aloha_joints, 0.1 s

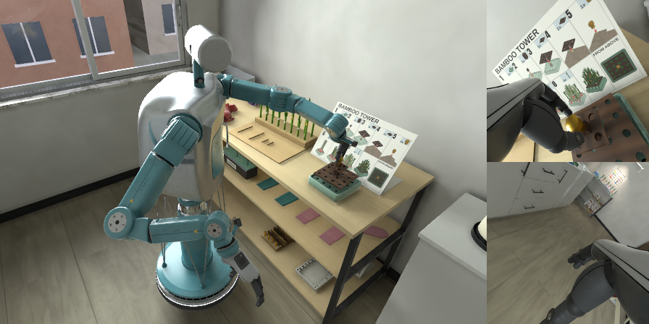R joints -30 42 35 129 29 -74 41, 324 -502 58, -1 -1 -100, 82 -58 0, 96, tips 15 -12 123, 21 106 124, 4 106 125. L joints 93 -3 -88 41 49 -97 103, 650 106 160, 0 0 -100, -49 -87 0, 18, tips 15 -24 124, 15 -71 126, 6 -44 73. Torso joints 295. Base. Camera 372 -1024 879, -10 81 -57, 99 14 2
[1.616, -0.052, -1.527, 0.722, 0.851, -1.698, 1.803, 0.19, 0.015, -0.024, 0.124, 0.015, -0.071, 0.126, 0.006, -0.044, 0.073, -0.530, 0.727, 0.616, 2.253, 0.508, -1.295, 0.712, 1.00, 0.015, -0.012, 0.123, 0.021, 0.106, 0.124, 0.004, 0.106, 0.125, 0.295, 0.000, 0.000, 0.000]

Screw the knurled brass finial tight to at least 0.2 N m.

[1.616, -0.052, -1.527, 0.722, 0.851, -1.697, 1.801, 0.12, 0.015, -0.028, 0.124, 0.015, -0.064, 0.125, 0.006, -0.044, 0.075, -0.530, 0.726, 0.616, 2.253, 0.508, -1.295, 0.712, 1.00, 0.015, -0.012, 0.123, 0.021, 0.106, 0.124, 0.004, 0.106, 0.125, 0.295, 0.000, 0.000, 0.000]
